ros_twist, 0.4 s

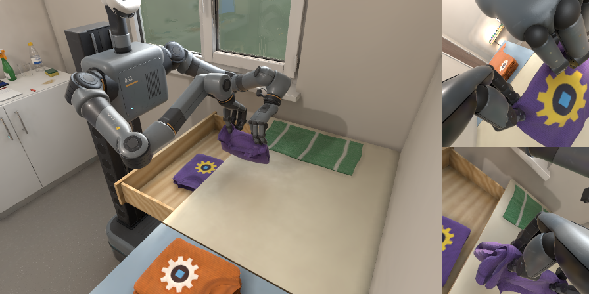R 455 126 321, 5 -16 -99, 17 97 -15, 6, tips 11 28 123, 24 49 124, 6 51 127, -13 49 121. L 582 108 318, 17 -17 -97, 19 97 -14, 4, tips 17 -31 124, 24 -51 125, 6 -51 126, -13 -48 121. Base. Camera 962 -715 911, -46 68 -57, 84 55 -2

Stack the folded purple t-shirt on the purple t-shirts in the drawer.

right_twist: {linear: {x: 0.000, y: 0.002, z: -0.001}, angular: {x: 0.00, y: -0.01, z: 0.00}}
right_gripper: {position: 0.000}
right_thumb: {thumb_x: 0.000, thumb_y: 0.000, thumb_z: 0.000}
right_index: {index_x: 0.000, index_y: 0.000, index_z: 0.000}
right_middle: {middle_x: 0.000, middle_y: 0.000, middle_z: 0.000}
right_ring: {ring_x: 0.000, ring_y: 0.000, ring_z: 0.000}
left_twist: {linear: {x: 0.000, y: 0.002, z: 0.001}, angular: {x: 0.00, y: 0.00, z: 0.00}}
left_gripper: {position: 0.000}
left_thumb: {thumb_x: 0.000, thumb_y: 0.000, thumb_z: 0.000}
left_index: {index_x: 0.000, index_y: 0.000, index_z: 0.000}
left_middle: {middle_x: 0.000, middle_y: 0.000, middle_z: 0.000}
left_ring: {ring_x: 0.000, ring_y: 0.000, ring_z: 0.000}
cmd_vel: {linear: {x: -0.264, y: -0.017}, angular: {z: 0.337}}
